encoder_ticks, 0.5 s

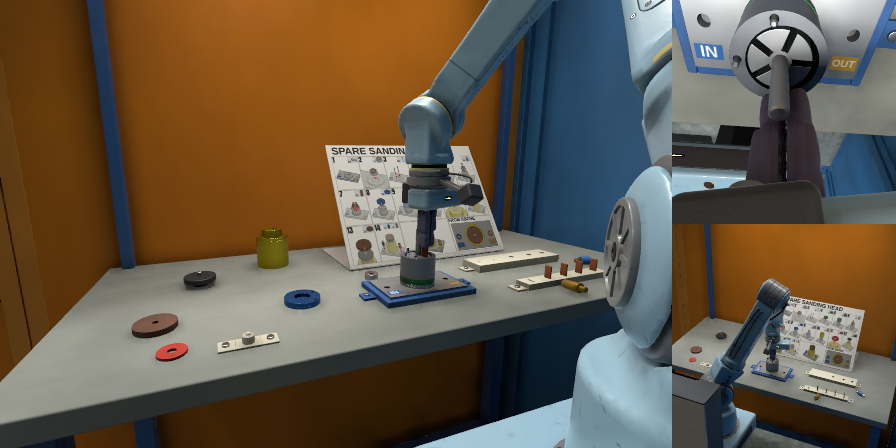R joints 48 30 51 124 -49 47 -4, 456 -59 97, 1 0 -100, 33 -94 0, 2. Torso joints 520. Camera -29 265 229, 93 -31 -18, -32 -95 -1
2593,2388,2623,3464,1495,2586,2000,2,520

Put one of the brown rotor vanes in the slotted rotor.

2578,2400,2604,3471,1482,2565,2024,0,520
